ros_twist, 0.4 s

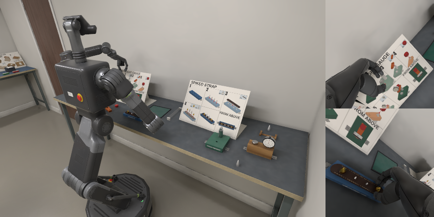R 300 -58 41, 1 0 -100, 100 -7 1, 21, tips 15 29 125, 24 64 125, 6 65 126, -10 41 57, -22 41 52. L 481 249 303, 0 0 -100, -97 26 0, 25, tips 15 -27 124, 24 -67 126, 6 -66 125, -10 -40 66, -21 -39 60. Base. Camera -546 -959 699, 70 55 -45, 59 -80 -7

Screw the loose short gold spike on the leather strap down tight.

right_twist: {linear: {x: -0.002, y: -0.003, z: 0.004}, angular: {x: -0.02, y: -0.01, z: 1.87}}
right_gripper: {position: 0.022}
right_thumb: {thumb_x: 0.000, thumb_y: 0.004, thumb_z: 0.000}
right_index: {index_x: 0.000, index_y: 0.000, index_z: 0.000}
right_middle: {middle_x: 0.000, middle_y: -0.001, middle_z: -0.003}
right_ring: {ring_x: 0.000, ring_y: 0.001, ring_z: 0.011}
right_little: {little_x: -0.002, little_y: 0.005, little_z: 0.009}
left_twist: {linear: {x: 0.001, y: -0.001, z: 0.000}, angular: {x: 0.00, y: 0.00, z: 0.00}}
left_gripper: {position: 0.024}
left_thumb: {thumb_x: 0.000, thumb_y: 0.000, thumb_z: 0.000}
left_index: {index_x: 0.000, index_y: 0.000, index_z: 0.000}
left_middle: {middle_x: 0.000, middle_y: 0.000, middle_z: 0.000}
left_ring: {ring_x: 0.000, ring_y: 0.000, ring_z: 0.000}
left_little: {little_x: 0.000, little_y: 0.000, little_z: 0.000}
cmd_vel: {linear: {x: 0.000, y: 0.000}, angular: {z: 0.000}}
